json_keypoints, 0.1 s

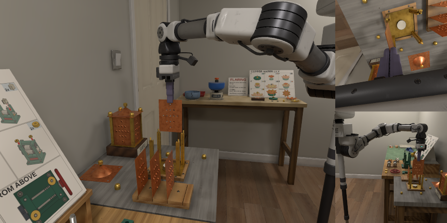R 738 43 1051, 0 0 -100, 0 100 0, 0. Base. Camera 557 794 1188, 24 -94 -23, -97 -24 -2
{"arm": {"points": [738.5, 43.1, 1171.4, 738.1, 32.9, 1051.4, 738.1, 53.2, 1051.4]}, "base": [0.0, 0.0, 0.000]}

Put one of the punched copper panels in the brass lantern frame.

{"arm": {"points": [738.3, 43.1, 1161.4, 738.1, 33.1, 1041.4, 738.0, 53.1, 1041.4]}}
